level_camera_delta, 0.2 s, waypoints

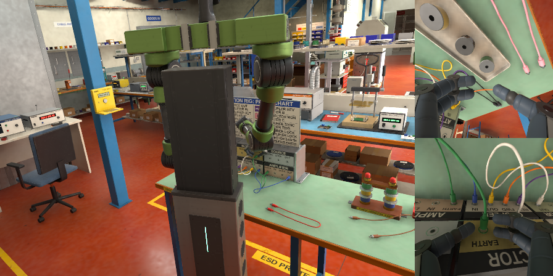R 237 705 1618, 3 96 27, -89 -10 45, 27, tips 0 -22 129, 12 22 130, -12 21 130. L -90 727 1561, -3 96 28, -99 0 -11, 27, tips 0 22 129, 12 -21 131, -12 -22 131. Base. Camera 838, -3 33 94, 100 9 0

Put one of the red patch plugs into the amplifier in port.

R485472470500495500499t500500500i500501500m500500500 L500500500500500500501t500500500i500500500m500500500 B500500500
